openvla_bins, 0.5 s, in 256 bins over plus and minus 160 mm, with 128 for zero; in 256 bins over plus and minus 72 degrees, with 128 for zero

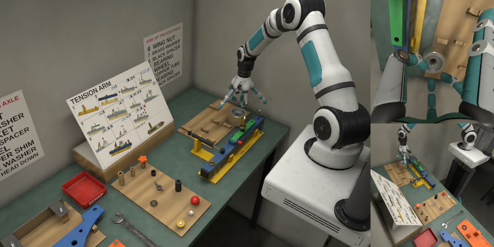R 259 -100 1481, -3 79 61, -21 -60 77, 35, tips 0 -25 133, 111 -36 131, 16 20 133, -16 20 133, -112 -37 129. Base. Camera 953, 2 -79 -61

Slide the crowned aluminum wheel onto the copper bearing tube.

133 145 165 128 125 125 120 128 115 139 128 128 128 135 139 139 121 139 139 128 128 128 128 128 128
